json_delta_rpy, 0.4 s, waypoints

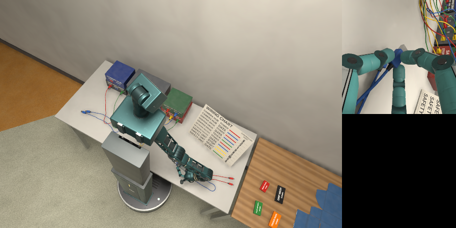R 109 -232 863, 25 85 -46, 80 9 59, 13, tips 0 -16 152, 10 6 150, -15 8 152. Base. Camera -345 -269 2449, 44 16 -88, 47 -88 8

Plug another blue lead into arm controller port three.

{"arm": {"position": {"x": 23.2, "y": -8.2, "z": 14.6}, "rotation": {"roll": 4.4, "pitch": -11.7, "yaw": -12.1}, "grip": 0.00, "thumb": {"thumb_x": 0.0, "thumb_y": 4.0, "thumb_z": -1.8}, "index": {"index_x": 0.8, "index_y": -0.1, "index_z": 0.9}, "middle": {"middle_x": 5.4, "middle_y": -3.2, "middle_z": -2.1}}}
